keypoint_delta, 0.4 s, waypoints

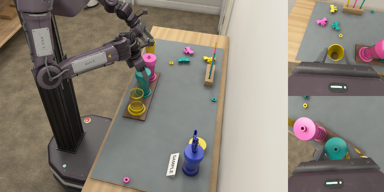R 1 875 1022, 31 94 13, 38 0 -92, 69. L 36 895 1307, 63 76 -12, -18 0 -98, 55. Base. Camera 1823, 0 71 71, 100 -1 0

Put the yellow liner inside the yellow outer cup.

R497506512534500473478500479 L500501500501499511497499491 B500500500
